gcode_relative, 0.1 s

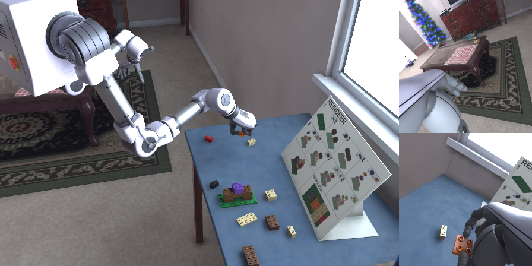R 538 -379 833, 8 10 -99, 78 -63 0, 15, tips 15 25 108, 23 66 110, 5 45 65, -12 42 57, -28 40 52. L 520 273 865, 12 1 -99, 4 -100 0, 96, tips 15 12 123, 26 -105 124, 5 -106 125, -16 -106 122, -40 -102 103. Base. Camera -391 -1037 1664, 58 56 -59, 68 -73 -2

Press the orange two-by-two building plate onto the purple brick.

T1 G91 G1 X0.0 Y0.0 Z0.0 A0.0 B0.0 C0.0 S0.5
